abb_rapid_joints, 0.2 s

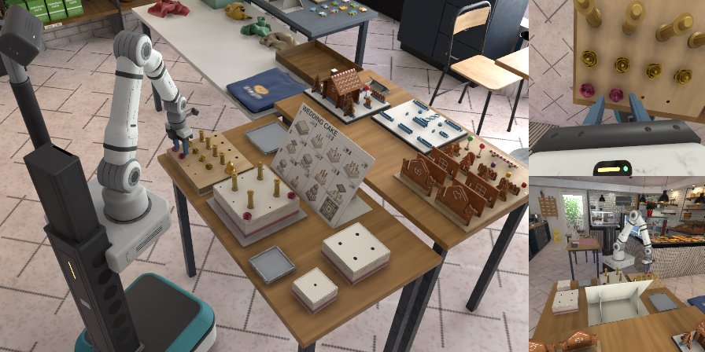R joints -12 23 131 -1 25 21, 439 83 74, 1 0 -100, -14 -99 0, 44. Torso joints 495. Base. Camera -712 -1072 1330, 63 41 -66, 55 -84 1
MoveAbsJ [-12.5,23.1,131.2,-0.7,25.4,21.0], vmax, fine, tool0;
g_MoveTo 43.7;
Set_torso [495.2];
Set_base [0.0,0.0,0.0];

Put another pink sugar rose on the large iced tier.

MoveAbsJ [-12.4,23.4,131.1,-0.6,25.1,21.0], vmax, fine, tool0;
